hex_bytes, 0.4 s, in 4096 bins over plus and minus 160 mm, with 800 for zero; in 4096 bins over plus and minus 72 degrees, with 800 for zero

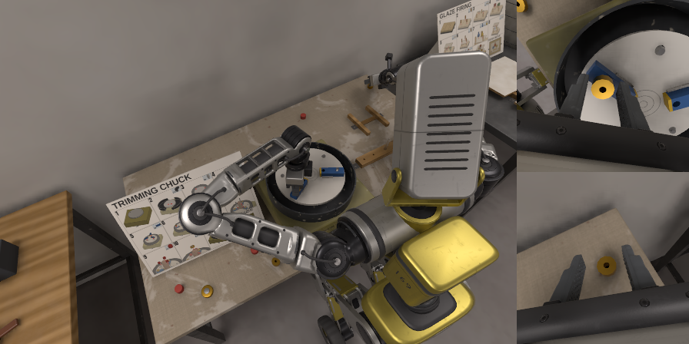R 451 848 1120, -14 64 75, 98 -1 19, 48. L 34 709 455, 0 100 0, 15 0 99, 37. Base. Camera 895, -10 80 59, 99 12 0

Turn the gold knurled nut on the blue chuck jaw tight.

8008008008008008008FE7FF800800800809800FFF800800800
